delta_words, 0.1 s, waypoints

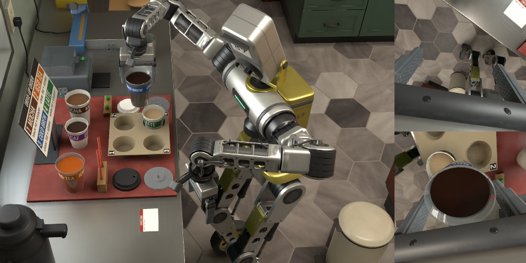R -174 1204 1487, -1 100 0, -100 -1 -7, 94. L 39 1209 950, 0 100 0, -40 0 92, 110. Base. Camera 1461, 2 70 71, 100 -3 0

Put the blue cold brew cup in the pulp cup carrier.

R right 46 down 23 near 84 tipaway 0 close 5 L down 1 tipaway 0 B500500500
